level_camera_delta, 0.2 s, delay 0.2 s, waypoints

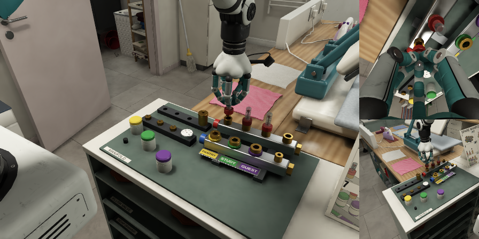R 135 398 681, 0 100 0, -82 0 -58, 8, tips 0 -12 145, 11 -4 145, 7 10 145, -7 10 145, -11 -4 145. Base. Camera 538, -2 56 83, 100 3 0

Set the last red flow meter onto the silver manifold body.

R500518500500501500510t500521485i468511473m481475475r520473473l532511473
